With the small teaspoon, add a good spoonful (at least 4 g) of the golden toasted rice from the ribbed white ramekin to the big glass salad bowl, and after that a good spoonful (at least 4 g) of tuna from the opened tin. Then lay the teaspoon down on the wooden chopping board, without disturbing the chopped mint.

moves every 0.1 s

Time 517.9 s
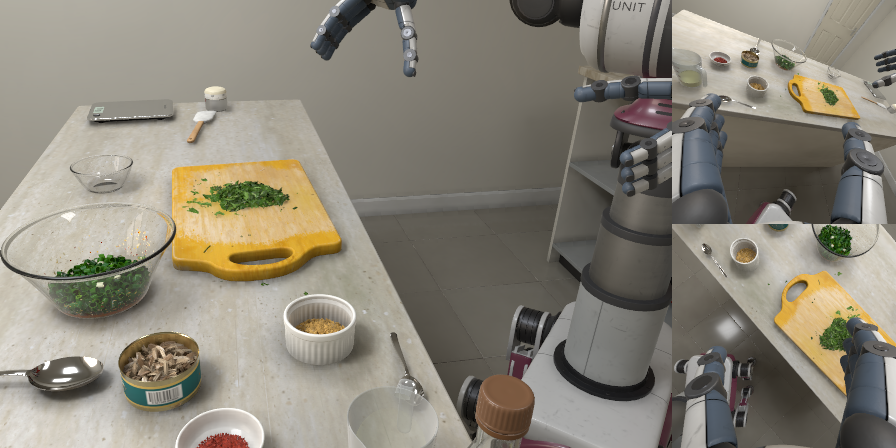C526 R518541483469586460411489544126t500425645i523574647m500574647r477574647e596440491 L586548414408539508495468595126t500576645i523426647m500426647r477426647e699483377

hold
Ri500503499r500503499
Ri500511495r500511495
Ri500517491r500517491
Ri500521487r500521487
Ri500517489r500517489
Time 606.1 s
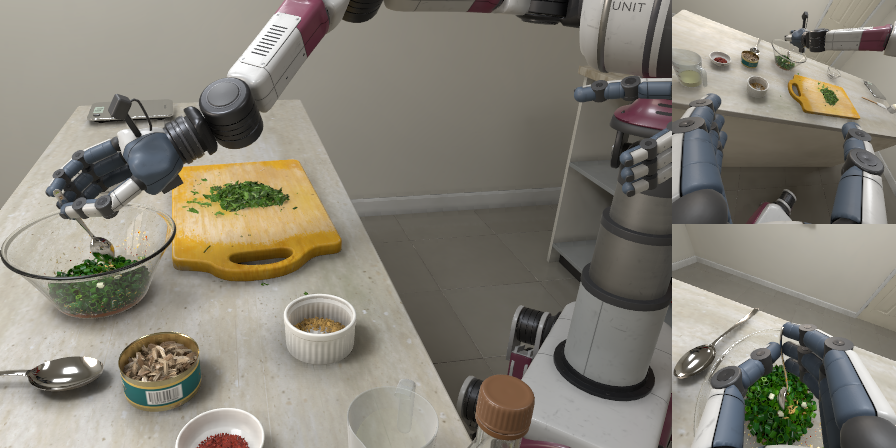C526 R424577421416540463450474583000t500489645i523507647m500505647r477506646e515516498 L586548414408539508495468595126t500576645i523426647m500426647r477426647e699483377

hold
hold
hold
hold
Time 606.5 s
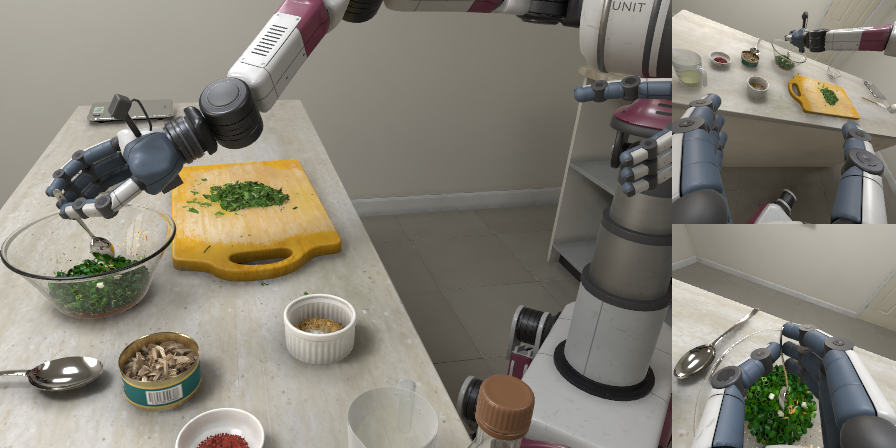C526 R424577421416540463450474583000t500489645i523507647m500505647r477506646e515516498 L586548414408539508495468595126t500576645i523426647m500426647r477426647e699483377

hold
hold
hold
hold
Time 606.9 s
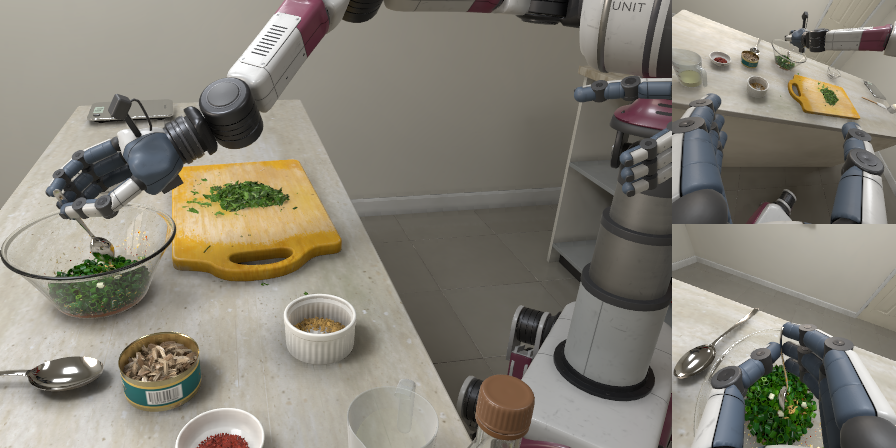C526 R424577421416540463450474583000t500489645i523507647m500505647r477506646e515516498 L586548414408539508495468595126t500576645i523426647m500426647r477426647e699483377

hold
hold
hold
hold
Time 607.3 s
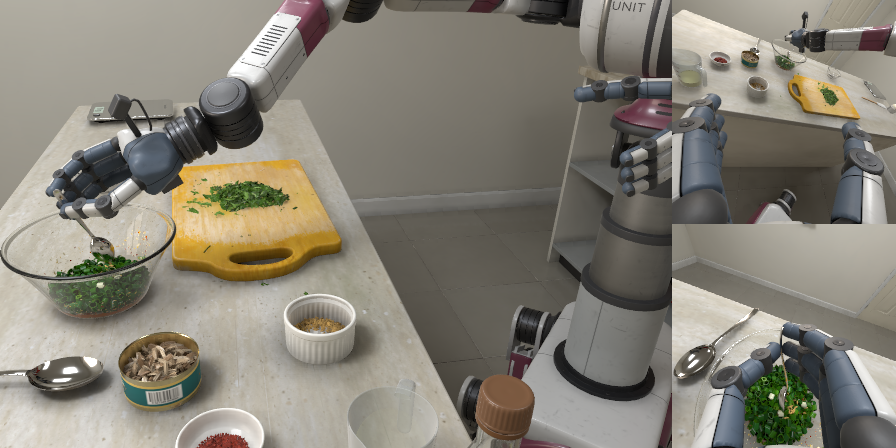C526 R424577421416540463450474583000t500489645i523507647m500505647r477506646e515516498 L586548414408539508495468595126t500576645i523426647m500426647r477426647e699483377

hold
hold
hold
hold
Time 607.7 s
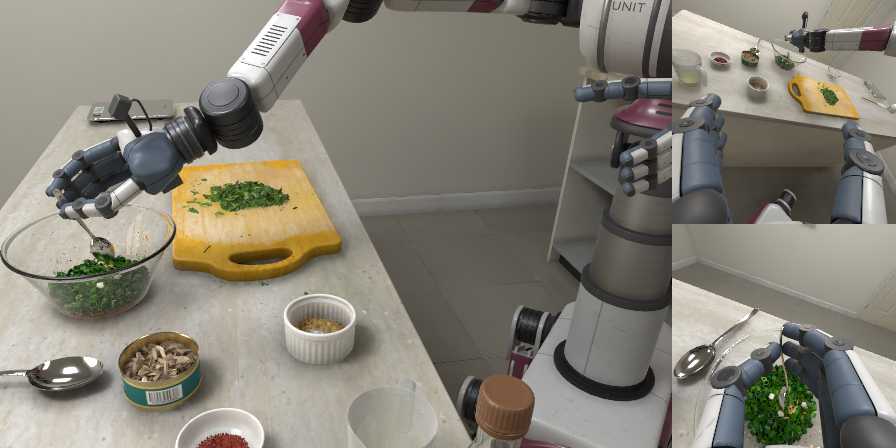C526 R424577421416540463450474583000t500489645i523507647m500505647r477506646e515516498 L586548414408539508495468595126t500576645i523426647m500426647r477426647e699483377

hold
hold
hold
Rt500506497r500497499
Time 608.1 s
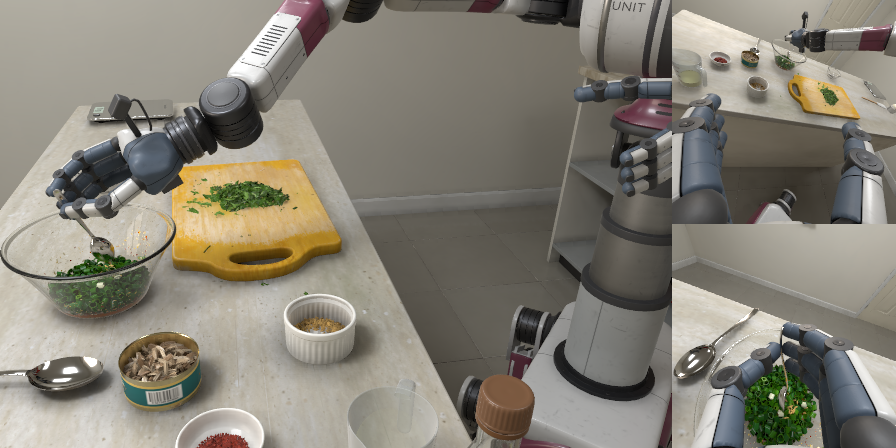C526 R424577421416540463450474583000t500489645i523507647m500505647r477506646e515516498 L586548414408539508495468595126t500576645i523426647m500426647r477426647e699483377

hold
hold
hold
hold
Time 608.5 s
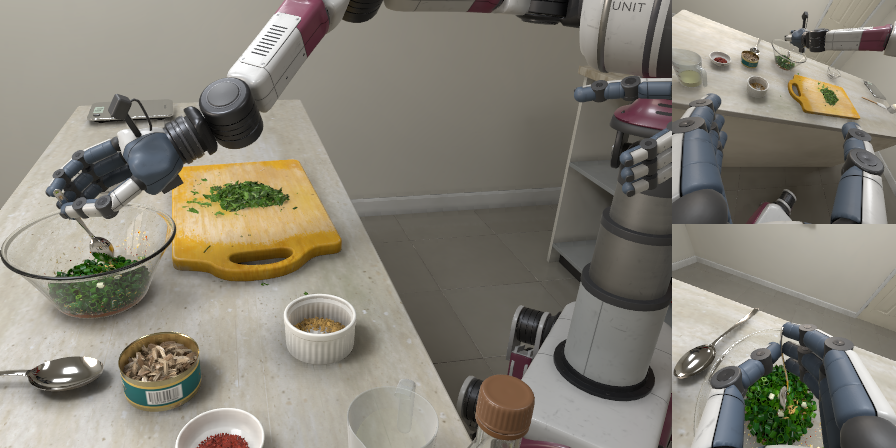C526 R424577421416540463450474583000t500489645i523507647m500505647r477507647e515516498 L586548414408539508495468595126t500576645i523426647m500426647r477426647e699483377

hold
hold
hold
hold
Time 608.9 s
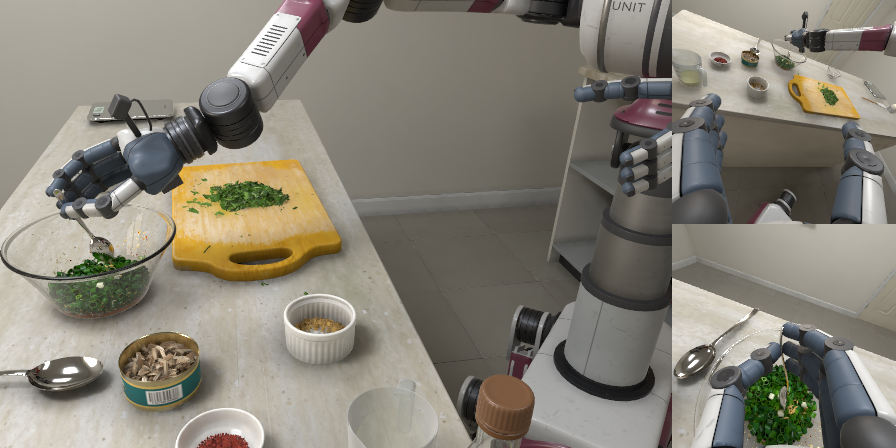C526 R424577421416540463450474583000t500489645i523507647m500505647r477507647e515516498 L586548414408539508495468595126t500576645i523426647m500426647r477426647e699483377

hold
hold
hold
hold
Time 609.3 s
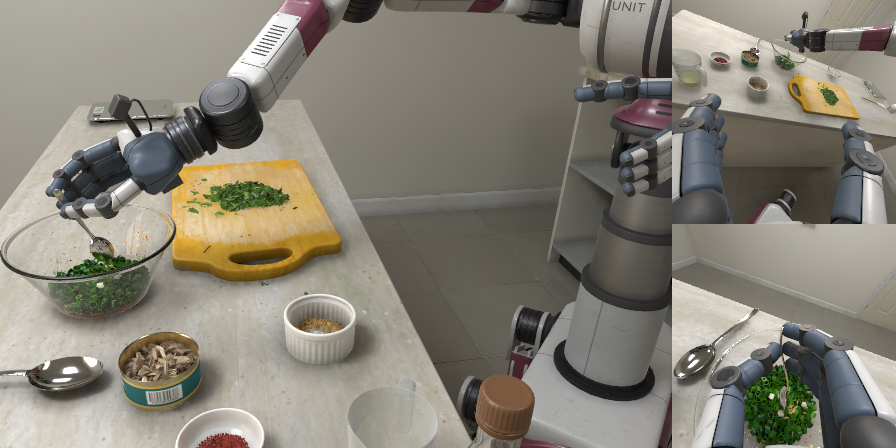C526 R424577421416540463450474583000t500489645i523507647m500505647r477507647e515516498 L586548414408539508495468595126t500576645i523426647m500426647r477426647e699483377

hold
hold
hold
hold
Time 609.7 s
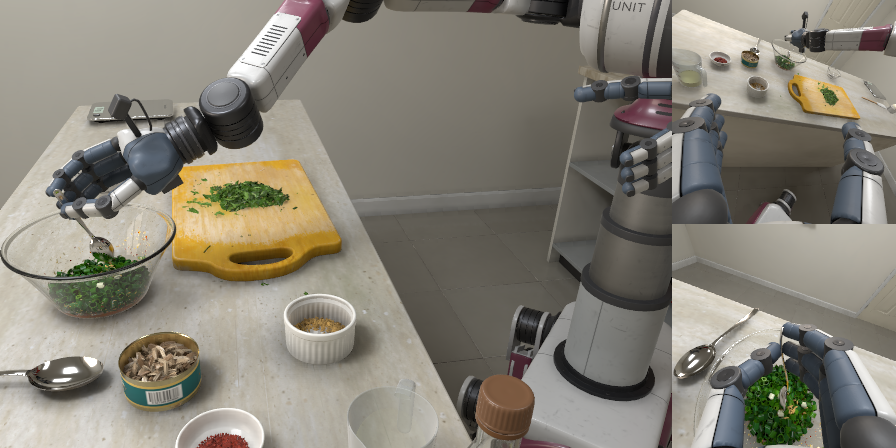C526 R424577421416540463450474583000t500489645i523507647m500505647r477507647e515516498 L586548414408539508495468595126t500576645i523426647m500426647r477426647e699483377

R501499500
R508493498501498501500
R516485496503494503500
R525477495504490505500e496480523
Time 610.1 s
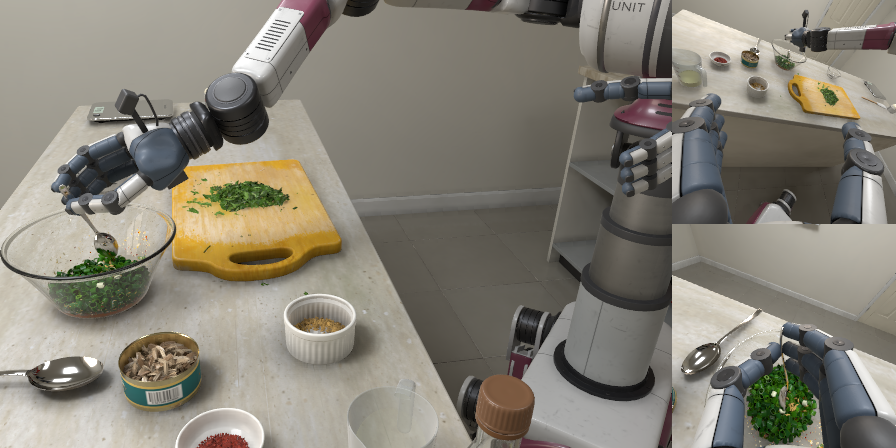C526 R427574420417539460448472581000t500489645i523507647m500505647r477507647e515512501 L586548414408539508495468595126t500576645i523426647m500426647r477426647e699483377

R532471493505488507500e496480528
R536472491506486508500e498480527
R538478491507485508500
R539487491507485508500
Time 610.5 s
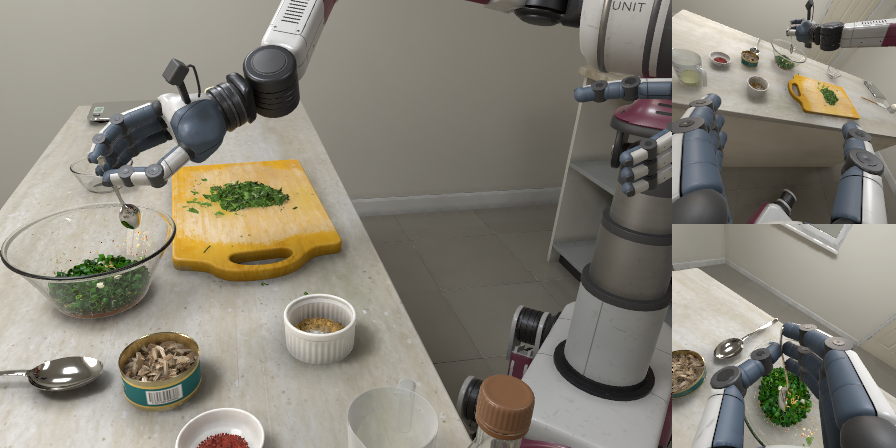C526 R442563417422534448437459566000t500489645i523507647m500505647r477507647e513504512 L586548414408539508495468595126t500576645i523426647m500426647r477426647e699483377

R540496490507485508500
R540505490507484508500i500497500
R540510490507484508500
R539512490507484508500
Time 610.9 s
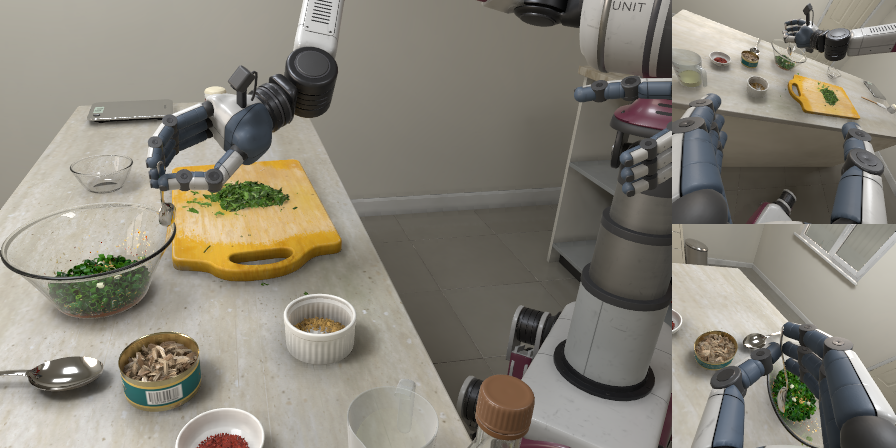C526 R459564412431531435431445547000t500489645i523507647m500505647r477507647e513502516 L586548414408539508495468595126t500576645i523426647m500426647r477426647e699483377

R539513490507484508500
R539514490507485508500
R540514490507485508500
R540513490507484508500
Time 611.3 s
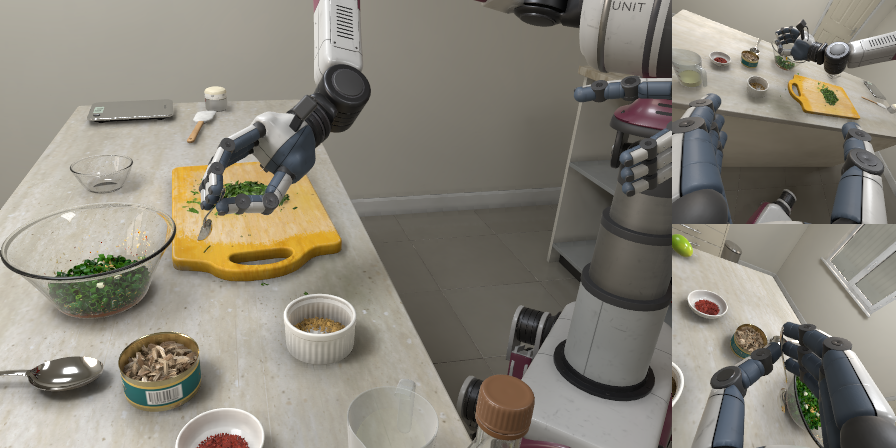C526 R476569408443531424430433525000t500489645i523507648m500505647r477506647e513503516 L586548414408539508495468595126t500576645i523426647m500426647r477426647e699483377

R539513491507484508500
R539513491507485508500i500496498e500502495
R539512490507485508500
R539511489507484508500
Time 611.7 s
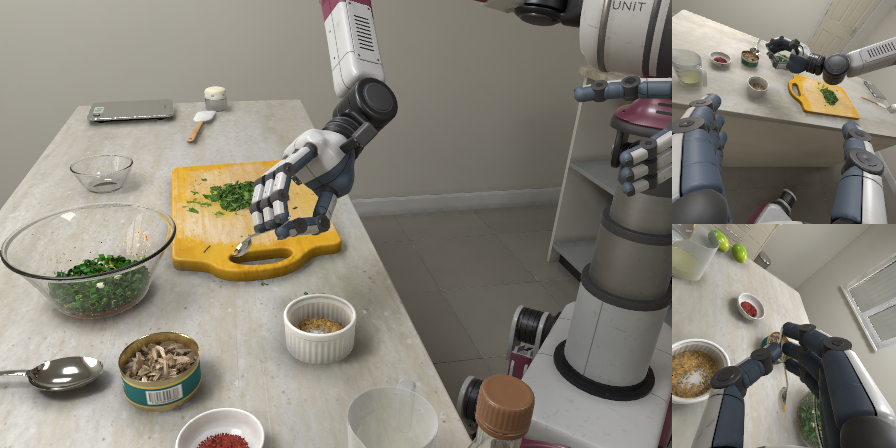C526 R493575404457533416436423502000t500489645i523507647m500505647r477506647e513503513 L586548415408539508495468595126t500576645i523426647m500426647r477426647e699483377

R539510490507484508500
R538509490507485507500
R537508490507486507500
R537507490507486507500
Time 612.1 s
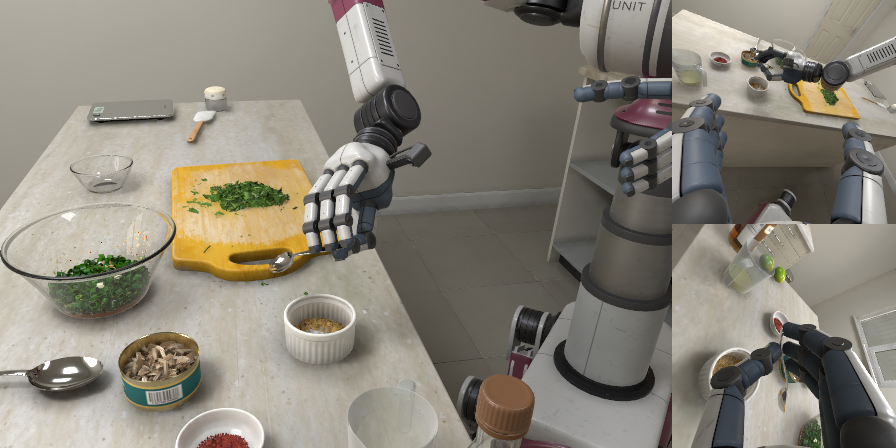C526 R510579400472538412447417481000t500489645i523507647m500505647r477506647e515501507 L586548415408539508495468595126t500576645i523426647m500426647r477426647e699483377

R535508491506486507500
R527514493505489506500
R518520495503493504500
R509519498502496501500
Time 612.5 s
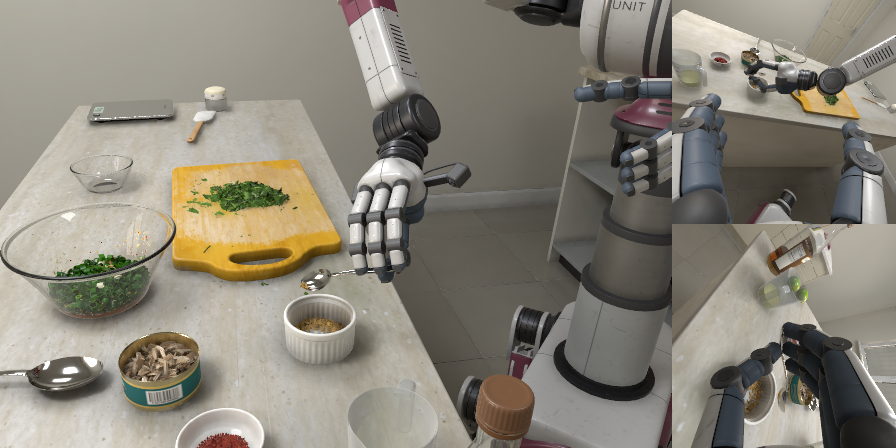C526 R522584397482542411458415468000t500489645i523507647m500505647r477506647e517501500 L586548415408539508495468595126t500576645i523426647m500426647r477426647e699483377

R503515500
R500508500500500500500
hold
hold
